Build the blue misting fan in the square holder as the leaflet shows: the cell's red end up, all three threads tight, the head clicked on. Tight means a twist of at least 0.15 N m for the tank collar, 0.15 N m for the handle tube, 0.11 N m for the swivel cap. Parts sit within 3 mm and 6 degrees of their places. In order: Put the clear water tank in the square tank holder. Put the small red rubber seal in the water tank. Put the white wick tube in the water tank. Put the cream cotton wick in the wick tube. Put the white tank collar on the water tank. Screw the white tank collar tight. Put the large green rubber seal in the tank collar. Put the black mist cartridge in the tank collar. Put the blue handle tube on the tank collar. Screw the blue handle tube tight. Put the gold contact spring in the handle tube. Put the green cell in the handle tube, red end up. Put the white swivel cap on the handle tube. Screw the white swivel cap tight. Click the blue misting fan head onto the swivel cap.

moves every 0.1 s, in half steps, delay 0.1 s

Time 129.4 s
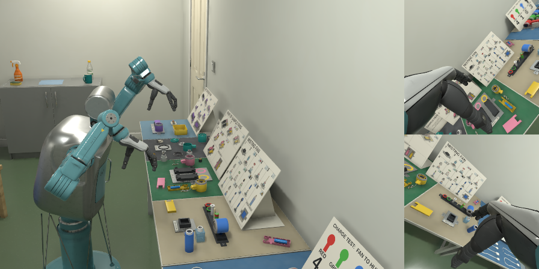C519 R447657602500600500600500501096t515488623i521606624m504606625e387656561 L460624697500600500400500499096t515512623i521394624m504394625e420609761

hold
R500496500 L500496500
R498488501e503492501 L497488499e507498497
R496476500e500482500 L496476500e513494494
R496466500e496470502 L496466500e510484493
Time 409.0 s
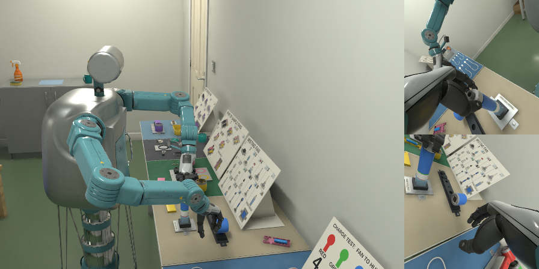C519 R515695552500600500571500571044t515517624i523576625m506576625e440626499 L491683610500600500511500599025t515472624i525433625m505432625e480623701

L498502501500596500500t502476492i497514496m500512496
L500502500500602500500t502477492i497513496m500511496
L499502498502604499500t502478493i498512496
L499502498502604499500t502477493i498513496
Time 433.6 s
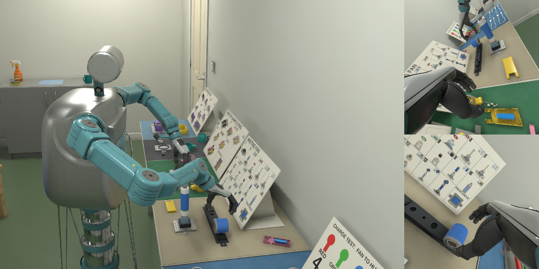C519 R527699592500600500598500519072t515504624i524590625m506590625e465639525 L484695690500600500429500571042t516482624i524425625m506425625e424622760

R505534502
R504554500499500498500
R503562501
R501552502
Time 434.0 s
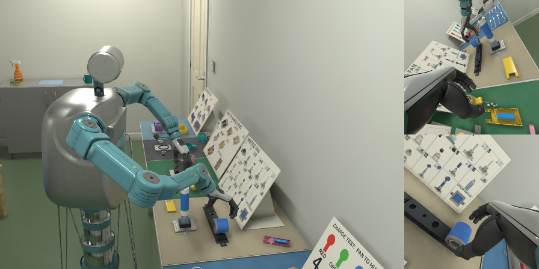C519 R528707592500600500598500519072t515504624i524590625m506590625e464644527 L484695690500600500429500571042t516482624i524425625m506425625e424622760

R500532500
R500514500
hold
hold
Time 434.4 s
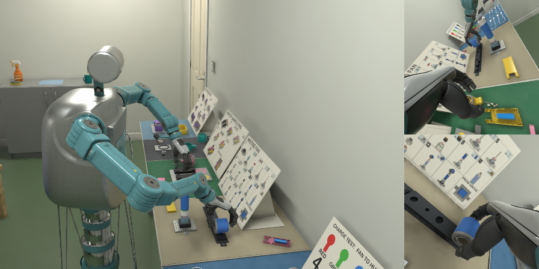C519 R528713592500600500598500519072t515504624i524590625m506590625e464646528 L484695690500600500429500571042t516482624i524425625m506425625e424622760

R500500500t500503500i500498500m500498500
Rt500508500i500493500m500493500
R500500500t500513500i500488500m500488500
Rt500512500i500488500m500488500
Rt500511500i500488500m500488500
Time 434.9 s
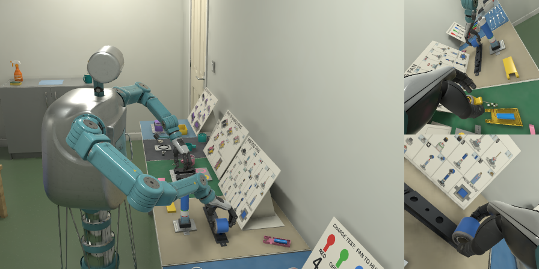C519 R528713592500600500598500519051t515514624i524580625m506580625e464646528 L484695690500600500429500571042t516482624i524425625m506425625e424622760

Rt500501500i500499500m500499500
Rt501513498i500496499m500496498
Rt502524495i499491498m500491497
Rt502528494i499488498m500488497
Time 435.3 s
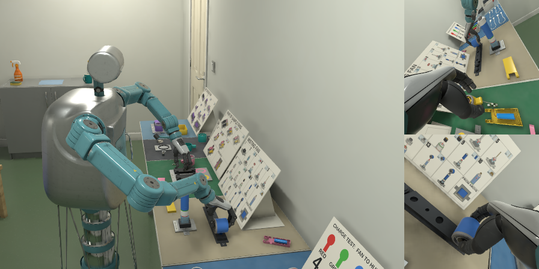C519 R528713592500600500598500519047t515516624i524578625m506579625e464646528 L484695690500600500429500571042t516482624i524425625m506425625e424622760

Rt502529493i499484497m499485496
Rm499484496
hold
hold
hold
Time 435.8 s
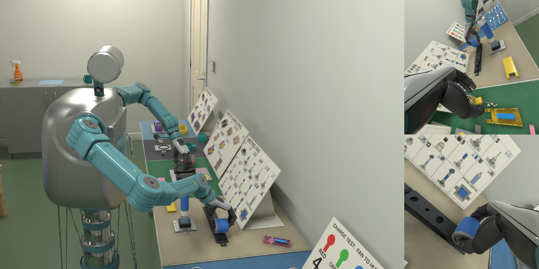C519 R528713592500600500598500519046t515516624i524577625m506578625e464646528 L484695690500600500429500571042t516482624i524425625m506425625e424622760

R500488500
R500470500e508480494
R500444500
R498422501
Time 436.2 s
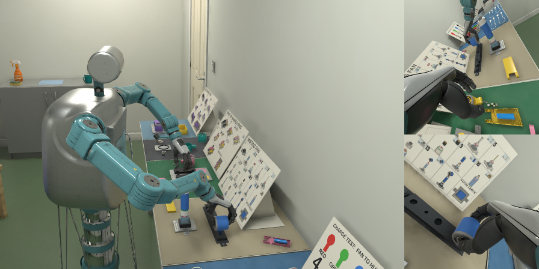C519 R528709592501600500598499519046t515516624i524577625m506578625e464644528 L484695690500600500429500571042t516482624i524425625m506425625e424622760

R495402503
R491392504
R487390506e512446488
R481392511
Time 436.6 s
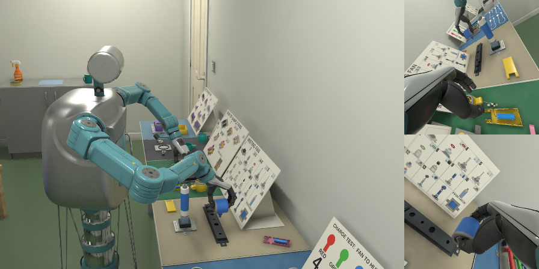C519 R526685593501600500598499519046t515516624i524577625m506578625e467633524 L484695690500600500429500571042t516482624i524425625m506425625e424622760

R466404518
R449420524
R431440532
R419456540
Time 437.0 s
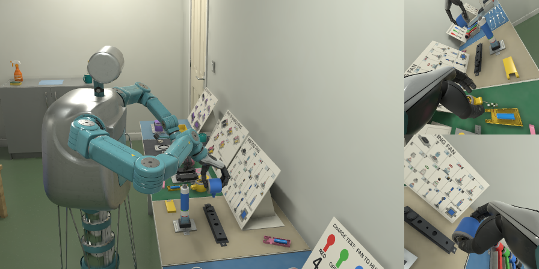C519 R516668598501600500598499519046t515516624i524577625m506578625e468626523 L484695690500600500429500571042t516482624i524425625m506425625e424622760

R410464544e517484523
R409466547e523482531
R416476542
R428492536
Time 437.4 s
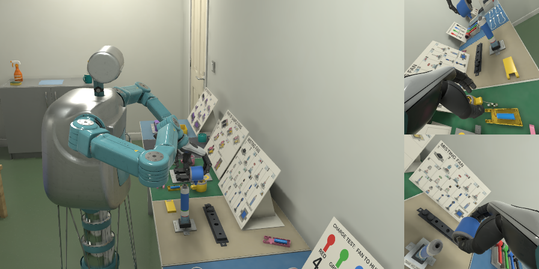C519 R498661607501600500598499519046t515516624i524577625m506578625e472624529 L484695690500600500429500571042t516482624i524425625m506425625e424622760

R454506524
R477518513
R493516503
hold
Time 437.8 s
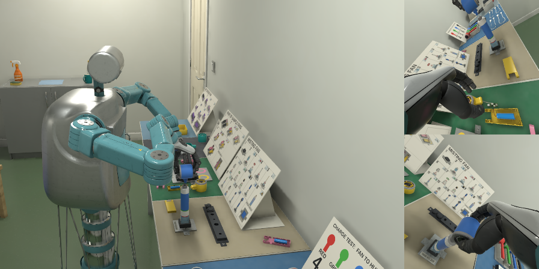C519 R491664610501600500598500519046t515516624i524577625m506578625e474626533 L484695690500600500429500571042t516482624i524425625m506425625e424622760

hold
hold
R501500502
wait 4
R498504501
R498508501501498502500
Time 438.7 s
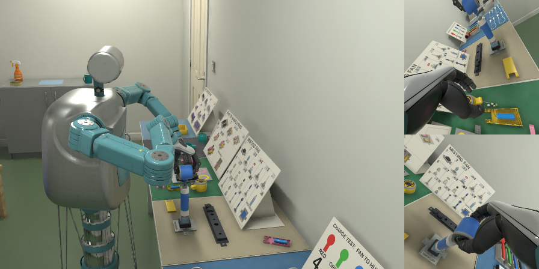C519 R491664610500600500598500519046t515516624i524577625m506578625e474626533 L484695690500600500429500571042t516482624i524425625m506425625e424622760

R498510501
R498512501
R498512501
R500508500
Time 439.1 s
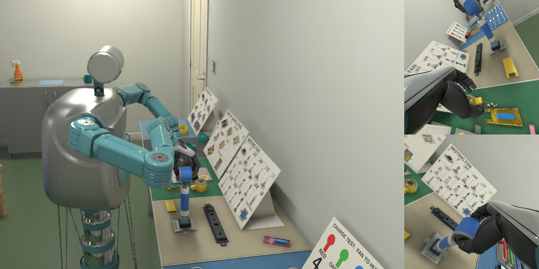C519 R491666611500600500598500520046t515516624i524577625m506578625e474628533 L484695690500600500429500571042t516482624i524425625m506425625e424622760

hold
hold
hold
hold
R500506500
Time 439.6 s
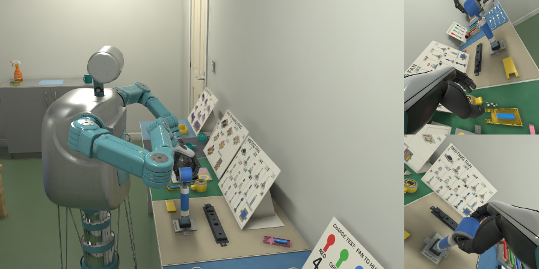C519 R491666610500600500598500520046t515516624i524577625m506578625e474628533 L484695690500600500429500571042t516482624i524425625m506425625e424622760

R500510500
R500514500
R500516500
R499518498
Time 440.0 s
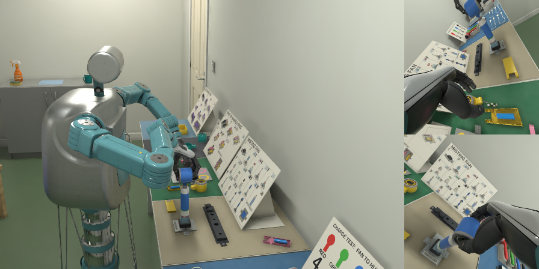C519 R491667611500600500598500520046t515516624i524577625m506577625e473628533 L484695690500600500429500571042t516482624i524425625m506425625e424622760

R499520498
R499522498t502530493i498485498m500486497
R499524498
R499518498
